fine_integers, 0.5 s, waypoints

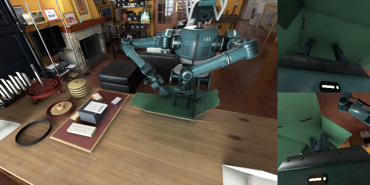R 401 -139 891, -2 64 -76, -100 -2 0, 0. L 466 -28 866, 10 0 -99, 2 -100 0, 66. Base. Camera 1153 -19 1450, -74 -32 -59, -35 93 -6
40089,-13939,89132,-18402,17977,6742,0,46621,-2841,86561,-31363,-320,-1648,6627,0,0,0

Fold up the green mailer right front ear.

42096,-18902,95280,-18392,17978,6784,0,46549,-2916,85271,-31391,-313,-1584,6629,3,-4,-1
